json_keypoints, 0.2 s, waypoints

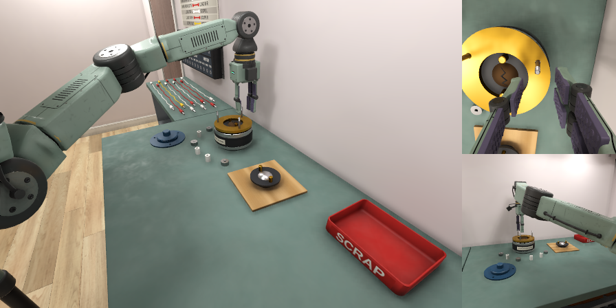R 863 32 124, 0 0 -100, 96 -28 0, 37. Base. Camera 319 -465 403, 58 61 -54, 71 -70 -4
{"arm": {"points": [862.6, 31.4, 243.6, 835.2, 39.6, 123.7, 889.9, 23.6, 123.6]}, "base": [0.0, 0.0, 0.000]}

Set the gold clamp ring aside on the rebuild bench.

{"arm": {"points": [861.5, 31.8, 212.4, 834.9, 39.3, 92.2, 889.7, 23.7, 92.6]}, "base": [0.3, -0.3, 0.001]}
